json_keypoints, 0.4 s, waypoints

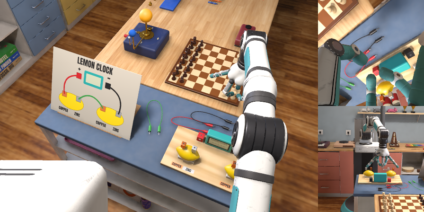R 762 148 203, 0 0 -100, -100 0 0, 28, tips 0 -22 132, 113 -36 130, 12 18 132, -13 18 133, -113 -36 130. Base. Camera 11 136 1008, 55 26 -79, 42 -91 0
{"arm": {"points": [762.2, 148.4, 322.7, 786.1, 148.1, 202.7, 737.9, 147.9, 202.8], "thumb": [0.0, -22.2, 132.4], "index": [112.5, -36.4, 129.5], "middle": [12.4, 18.1, 132.3], "ring": [-12.8, 18.2, 132.5], "little": [-112.5, -36.4, 129.5]}, "base": [0.0, 0.0, 0.000]}

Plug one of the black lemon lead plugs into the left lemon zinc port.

{"arm": {"points": [761.9, 148.8, 227.0, 785.8, 148.5, 107.0, 737.5, 148.3, 107.1], "thumb": [0.0, -22.2, 132.5], "index": [112.6, -36.4, 129.8], "middle": [12.5, 18.3, 132.4], "ring": [-12.2, 17.7, 132.7], "little": [-112.6, -36.4, 129.8]}, "base": [-0.2, 0.2, 0.000]}
